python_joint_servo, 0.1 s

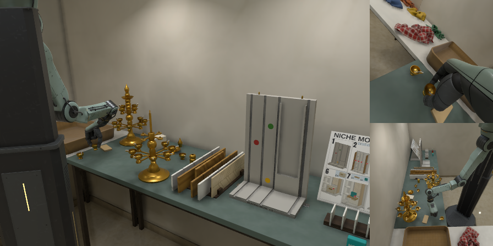R joints 31 16 70 37 -88 -94, 539 -131 867, 0 0 -100, 48 88 0, 18, tips 20 30 148, 20 82 150, 9 52 80, -13 49 71. Torso joints 827. Base. Camera -1175 -429 1484, 95 -14 -29, -15 -99 -3
arm.servo_j([0.536, 0.275, 1.220, 0.645, -1.527, -1.644])
arm.gripper.move(0.018)
arm.move_thumb(0.020, 0.030, 0.148)
arm.move_index(0.020, 0.082, 0.150)
arm.move_middle(0.009, 0.052, 0.080)
arm.move_ring(-0.013, 0.049, 0.071)
torso.move(0.827)
base.move(0.000, 0.000, 0.000)

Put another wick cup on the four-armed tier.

arm.servo_j([0.615, 0.213, 1.381, 0.648, -1.560, -1.494])
arm.gripper.move(0.004)
arm.move_thumb(0.021, 0.040, 0.146)
arm.move_index(0.021, 0.074, 0.148)
arm.move_middle(0.009, 0.052, 0.077)
arm.move_ring(-0.013, 0.050, 0.069)
